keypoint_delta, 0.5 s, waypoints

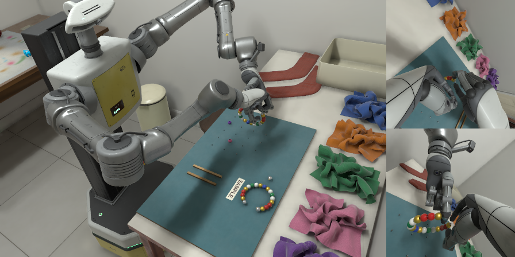R 167 674 824, 40 92 1, 78 -34 53, 10, tips 17 32 122, 18 70 123, 7 47 78, -11 44 69. L 126 647 851, -44 20 -87, -60 -79 12, 1, tips 17 -38 134, 17 -63 135, 7 -49 68, -11 -47 60. Camera 786, -7 65 76, 99 11 0

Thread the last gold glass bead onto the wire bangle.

R454490461521490481527483484t500500500i500500500m500500503r500500502 L500500500502503499497496500t507486495i503517493m500500500r500500500
